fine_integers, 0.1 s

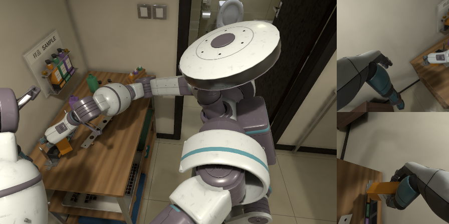R 745 36 1032, 55 -32 -77, 56 82 6, 45, tips 22 23 153, 34 88 155, 8 88 155. L 608 307 1306, 0 0 -100, -100 0 0, 119, tips 21 14 152, 30 -130 154, 6 -130 154. Base. Camera 157 497 1761, 14 -70 -70, -98 -20 1
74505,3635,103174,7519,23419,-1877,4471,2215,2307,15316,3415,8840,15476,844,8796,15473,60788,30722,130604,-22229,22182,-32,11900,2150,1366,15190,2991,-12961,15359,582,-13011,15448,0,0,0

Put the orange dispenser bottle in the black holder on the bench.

78253,2842,102686,10608,22207,-3170,2970,2271,4235,14928,3357,8028,15352,871,7837,15239,60761,30699,130656,-22230,22190,-56,11900,2150,1366,15190,2991,-12961,15360,582,-13012,15448,-21,3,0
